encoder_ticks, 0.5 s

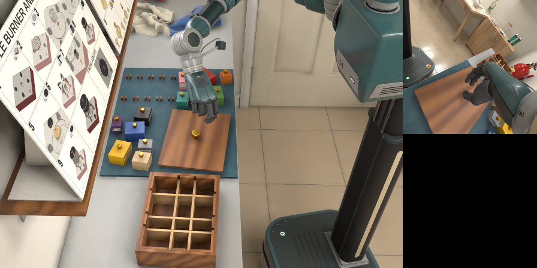R joints 72 59 -89 104 114 -61 -71, 438 -133 104, 0 3 -100, -24 97 3, 20, tips 16 29 124, 24 64 125, 6 64 125, -10 40 65, -21 39 60. Torso joints 744. Base. Camera 647 893 1043, -13 -70 -70, -98 19 0
2872,2716,1034,3228,3347,1355,1235,20,16,29,124,24,64,125,6,64,125,-10,40,65,-21,39,60,744,0,0,2048

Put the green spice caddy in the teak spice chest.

2859,2857,1030,3203,3417,1175,932,20,16,29,124,24,65,125,7,65,125,-10,40,66,-21,39,60,744,0,0,2048
